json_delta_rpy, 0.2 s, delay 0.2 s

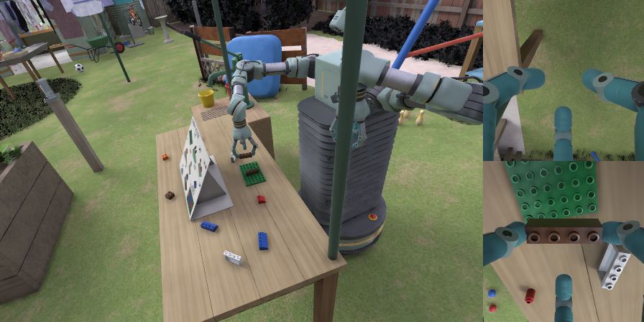R 537 -87 76, 1 1 -100, 66 -75 0, 66, tips 0 -43 146, 37 22 147, -31 18 145. L 306 360 299, 0 0 -100, -88 -47 0, 40, tips 0 28 147, 24 -14 147, -24 -14 147. Base. Camera 821 915 802, -20 -78 -60, -92 36 -16

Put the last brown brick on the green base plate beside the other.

{"right": {"position": {"x": 0.1, "y": 0.5, "z": -2.2}, "rotation": {"roll": 0.2, "pitch": 0.0, "yaw": 1.4}, "grip": 0.36}, "left": {"position": {"x": -0.1, "y": -0.4, "z": 0.2}}}
